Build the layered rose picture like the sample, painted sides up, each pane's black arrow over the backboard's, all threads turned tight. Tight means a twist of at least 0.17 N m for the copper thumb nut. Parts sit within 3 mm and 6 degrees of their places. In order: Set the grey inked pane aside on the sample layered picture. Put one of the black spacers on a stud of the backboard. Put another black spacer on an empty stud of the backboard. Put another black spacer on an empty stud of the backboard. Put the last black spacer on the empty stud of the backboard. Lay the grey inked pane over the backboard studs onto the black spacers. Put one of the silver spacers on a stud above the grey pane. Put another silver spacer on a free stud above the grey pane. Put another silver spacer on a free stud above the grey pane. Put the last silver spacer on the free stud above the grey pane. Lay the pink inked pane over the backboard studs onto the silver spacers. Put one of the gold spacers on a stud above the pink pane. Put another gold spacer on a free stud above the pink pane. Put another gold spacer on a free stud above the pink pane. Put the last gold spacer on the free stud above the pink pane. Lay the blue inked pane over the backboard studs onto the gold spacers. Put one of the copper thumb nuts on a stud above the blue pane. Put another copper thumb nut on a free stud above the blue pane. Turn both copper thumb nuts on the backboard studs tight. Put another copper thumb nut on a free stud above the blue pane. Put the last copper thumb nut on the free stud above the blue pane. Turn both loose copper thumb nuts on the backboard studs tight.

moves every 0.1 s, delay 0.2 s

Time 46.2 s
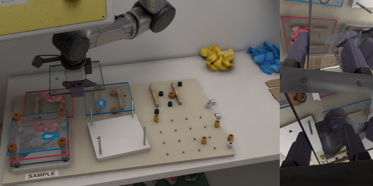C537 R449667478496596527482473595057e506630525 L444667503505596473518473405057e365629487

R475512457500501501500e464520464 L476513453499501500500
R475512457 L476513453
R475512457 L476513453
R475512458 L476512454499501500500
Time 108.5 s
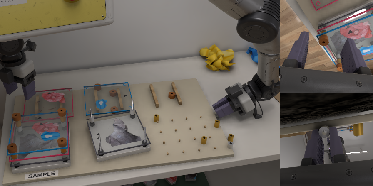C537 R560698493415551484518500402015e574603471 L411668476501600500590500457056e338634443

R474490473511462480500e518451536
R478491477513462482500
R483493484513468487500
R487495488511474490500e500483533
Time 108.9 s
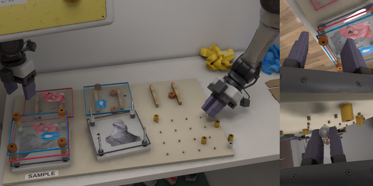C537 R550693484441570460556500417014e583583477 L411668476501600500590500457056e338634442

R489496490511477492500e498489529
R490495492511478493500e498493519
R490495491512477494500
R490496491513476495500
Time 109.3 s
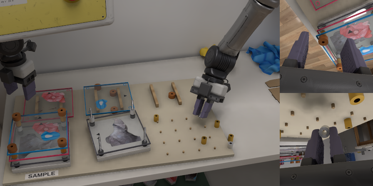C537 R544691478471585455584500446014e584575491 L411668476500600500590500457056e338635442

R489496492514476496500
R487495491517472497500
R484494491520468498500
R480494490522464500500
